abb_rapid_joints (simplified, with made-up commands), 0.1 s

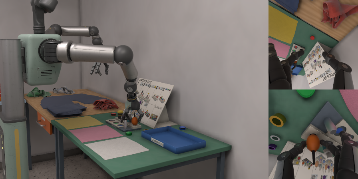R joints 91 46 -117 102 -44 -10 12, 567 -188 61, 26 23 -94, -66 75 0, 38, tips 0 -29 145, 23 80 145, 0 27 146, -23 78 145. L joints 122 50 -116 97 -74 24 -17, 573 278 306, 10 -20 -97, 91 42 1, 51, tips 0 35 145, 23 -102 129, 0 -34 147, -23 -102 129. Torso joints 776. Base. Camera -375 -1784 566, 50 85 -17, 86 -51 0
T_ROB_R: MoveAbsJ [90.6,45.5,-116.8,102.3,-44.1,-9.5,11.5], v10, fine, tool0;
T_ROB_R: g_MoveTo 37.7;
T_ROB_R: Set_thumb [0.0,-28.8,144.8];
T_ROB_R: Set_index [23.0,79.6,144.7];
T_ROB_R: Set_middle [0.0,26.6,146.4];
T_ROB_R: Set_ring [-23.0,77.6,145.4];
T_ROB_L: MoveAbsJ [122.1,49.8,-116.1,96.9,-73.6,23.7,-17.4], v10, fine, tool0;
T_ROB_L: g_MoveTo 51.4;
T_ROB_L: Set_thumb [0.0,35.4,144.8];
T_ROB_L: Set_index [23.0,-102.4,129.4];
T_ROB_L: Set_middle [0.0,-33.6,146.6];
T_ROB_L: Set_ring [-23.0,-102.4,129.3];
Set_torso [775.7];
Set_base [0.0,0.0,0.0];

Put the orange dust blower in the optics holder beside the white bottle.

T_ROB_R: g_MoveTo 37.5;
T_ROB_R: Set_thumb [0.0,-29.3,144.3];
T_ROB_R: Set_index [23.0,79.2,144.9];
T_ROB_R: Set_middle [0.0,26.5,145.4];
T_ROB_R: Set_ring [-23.0,77.3,145.5];
T_ROB_L: g_MoveTo 52.4;
T_ROB_L: Set_thumb [0.0,36.4,144.8];
T_ROB_L: Set_index [23.0,-102.0,129.4];
T_ROB_L: Set_middle [0.0,-33.4,146.6];
Set_base [0.1,0.0,0.0];
